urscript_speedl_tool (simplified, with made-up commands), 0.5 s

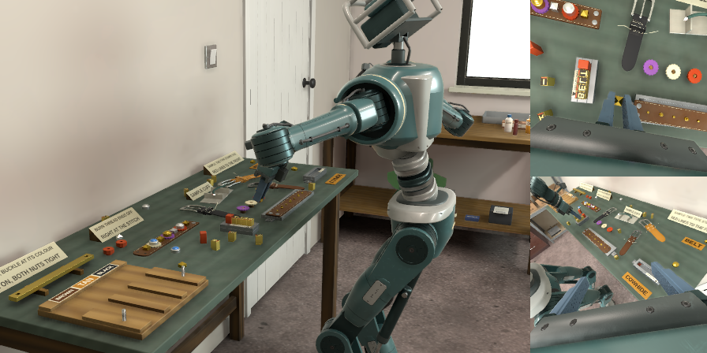R 322 374 2241, -66 62 -42, -53 1 85, 110. L -16 547 1763, -36 92 18, 44 0 90, 15. Base. Camera 632, 0 27 96, 100 0 0

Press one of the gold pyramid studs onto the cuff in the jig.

right: speedl(in_tool([0.000, 0.000, 0.000, 0.00, 0.00, 0.00]), a=5)
right: rq_move(0)
left: speedl(in_tool([-0.057, 0.152, 0.038, 0.03, 0.00, -0.04]), a=5)
left: rq_move(255)
set_base([0.000, 0.000, 0.000])
